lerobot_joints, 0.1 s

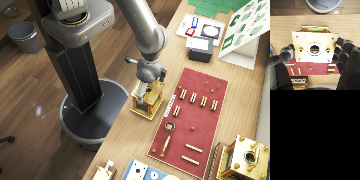R joints 18 26 20 123 -24 39 -101, 499 2 149, -1 1 -100, -22 97 2, 117, tips 0 -72 176, 30 68 178, 0 68 178, -30 68 178. Torso joints 873. Base. Camera 799 -410 885, -38 41 -83, 75 66 -1
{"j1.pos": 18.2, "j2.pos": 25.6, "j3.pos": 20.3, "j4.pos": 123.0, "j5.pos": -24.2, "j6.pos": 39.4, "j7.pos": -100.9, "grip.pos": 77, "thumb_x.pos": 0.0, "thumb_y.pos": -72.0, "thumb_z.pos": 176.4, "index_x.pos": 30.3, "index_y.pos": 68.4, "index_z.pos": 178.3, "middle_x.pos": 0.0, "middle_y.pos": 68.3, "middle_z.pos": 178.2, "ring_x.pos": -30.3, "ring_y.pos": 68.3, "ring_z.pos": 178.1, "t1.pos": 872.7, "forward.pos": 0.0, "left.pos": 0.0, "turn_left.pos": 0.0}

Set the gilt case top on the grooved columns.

{"j1.pos": 18.2, "j2.pos": 25.8, "j3.pos": 20.3, "j4.pos": 123.0, "j5.pos": -24.2, "j6.pos": 39.3, "j7.pos": -100.9, "grip.pos": 67, "thumb_x.pos": 0.0, "thumb_y.pos": -60.1, "thumb_z.pos": 176.9, "index_x.pos": 30.3, "index_y.pos": 61.8, "index_z.pos": 179.3, "middle_x.pos": 0.0, "middle_y.pos": 61.3, "middle_z.pos": 179.2, "ring_x.pos": -30.3, "ring_y.pos": 61.8, "ring_z.pos": 179.1, "t1.pos": 872.6, "forward.pos": -0.1, "left.pos": 0.0, "turn_left.pos": 0.0}
